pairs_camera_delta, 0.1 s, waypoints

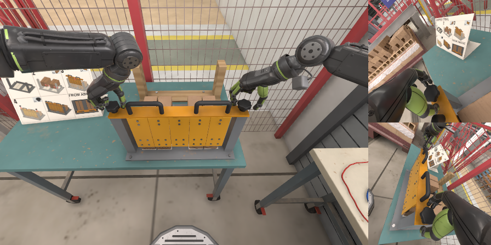R 208 -63 550, 1 64 77, -91 -30 27, 54, tips 15 13 124, 24 81 125, 7 81 125, -10 40 66, -21 39 59. L -243 -58 546, 0 63 78, 100 1 -1, 53, tips 15 -13 124, 23 -81 125, 6 -81 125, -10 -40 66, -22 -39 59. Base. Head 0 50. Camera 684, 0 -64 -77

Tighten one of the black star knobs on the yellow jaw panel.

R: position x=+0 y=+0 z=+1 rotation rx=+0.2 ry=+0.4 rz=+0.3 grip=-3 thumb thumb_x=+0 thumb_y=+4 thumb_z=+0 index index_x=+0 index_y=-3 index_z=+0 middle middle_x=+0 middle_y=-4 middle_z=+0 ring ring_x=+0 ring_y=+0 ring_z=+0 little little_x=-1 little_y=+0 little_z=+0 | L: position x=+1 y=+0 z=+0 grip=-3 thumb thumb_x=+0 thumb_y=-3 thumb_z=+0 index index_x=+0 index_y=+4 index_z=+0 middle middle_x=+0 middle_y=+3 middle_z=+0 ring ring_x=+0 ring_y=+0 ring_z=+0 little little_x=+0 little_y=+0 little_z=+0 | base forward=+0 left=+0 turn_left=+0.0 | head pan=+0.5 tilt=-0.2
